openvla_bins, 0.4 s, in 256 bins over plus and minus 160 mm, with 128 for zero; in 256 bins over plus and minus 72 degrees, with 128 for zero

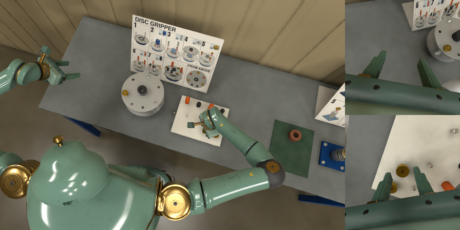R 160 70 1126, 0 29 96, -35 -90 27, 44. L -423 -191 986, 46 -22 86, 69 70 -19, 66. Base. Camera 2007, 1 -28 -96

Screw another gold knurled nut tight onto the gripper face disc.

128 132 143 128 127 128 103 128 128 128 128 128 128 152 128 128 128
